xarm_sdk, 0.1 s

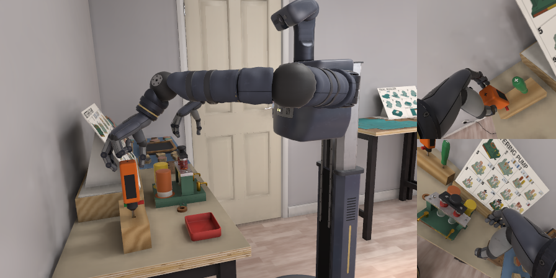R 460 -177 213, 0 -2 -100, 100 8 0, 70, tips 15 4 124, 21 89 126, 4 90 125, -13 90 122, -28 91 109. L 686 222 219, 2 -1 -100, -100 -4 -2, 52, tips 15 -13 125, 24 -80 126, 7 -80 126, -10 -42 58, -22 -41 53. Base. Camera 644 990 426, -22 -95 -20, -97 23 -5
right.set_servo_cartesian([460.3, -177.0, 212.6, -179.9, 1.1, 94.6])
right.set_gripper_position(621)
right.move_thumb(15.0, 4.2, 124.4)
right.move_index(20.8, 89.2, 125.5)
right.move_middle(3.8, 89.5, 125.4)
right.move_ring(-12.6, 89.5, 121.8)
right.move_little(-27.9, 91.2, 108.6)
left.set_servo_cartesian([686.4, 222.5, 219.1, -178.7, -0.5, -88.0])
left.set_gripper_position(463)
left.move_thumb(15.4, -12.9, 124.7)
left.move_index(24.0, -80.4, 125.5)
left.move_middle(7.0, -80.0, 125.5)
left.move_ring(-10.0, -41.7, 57.8)
left.move_little(-22.0, -40.8, 52.9)
base.move(0.0, 0.0, 0.0)

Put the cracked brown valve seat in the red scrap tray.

right.set_servo_cartesian([459.8, -177.2, 212.6, -179.9, 1.1, 94.6])
right.set_gripper_position(620)
right.move_thumb(15.2, 4.6, 124.4)
right.move_index(20.7, 89.7, 125.4)
right.move_middle(3.9, 89.7, 125.4)
right.move_ring(-12.6, 89.7, 121.8)
right.move_little(-27.8, 90.9, 108.4)
left.set_servo_cartesian([685.6, 223.2, 245.4, -178.8, -0.4, -87.9])
left.set_gripper_position(491)
left.move_thumb(15.5, -11.1, 124.7)
left.move_index(24.0, -81.7, 125.5)
left.move_middle(6.0, -82.2, 125.5)
left.move_ring(-10.0, -40.4, 62.5)
left.move_little(-21.5, -39.4, 57.2)
